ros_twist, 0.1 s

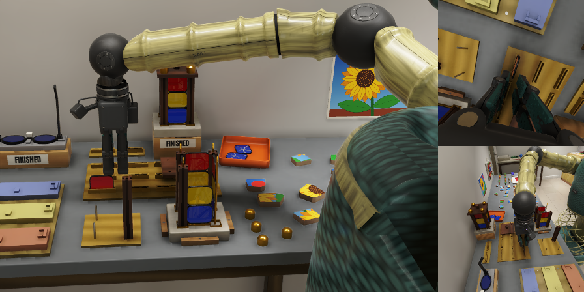R 706 377 873, -1 -1 -100, 100 -4 -1, 17. Base. Camera -481 383 1426, 90 -17 -40, -17 -98 3

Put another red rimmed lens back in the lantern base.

twist: {linear: {x: 0.000, y: 0.000, z: 0.000}, angular: {x: 0.00, y: 0.00, z: 0.00}}
gripper: {position: 0.017}
cmd_vel: {linear: {x: 0.000, y: 0.000}, angular: {z: 0.00}}
